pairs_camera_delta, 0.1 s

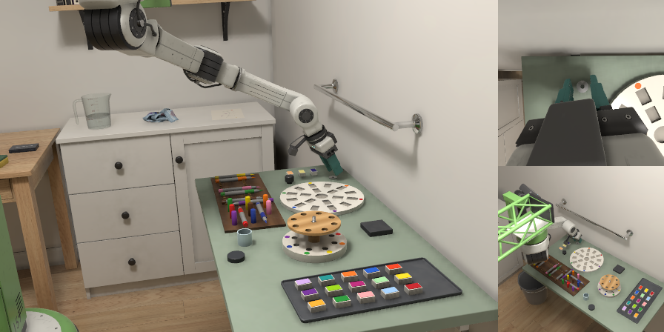R 273 7 1641, 48 76 43, 35 28 -89, 35. Base. Camera 1334, -5 -95 -32

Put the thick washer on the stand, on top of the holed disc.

position x=+1 y=+14 z=+5 rotation rx=+0.0 ry=+0.0 rz=-0.1 | base forward=+0 left=+0 turn_left=+0.0
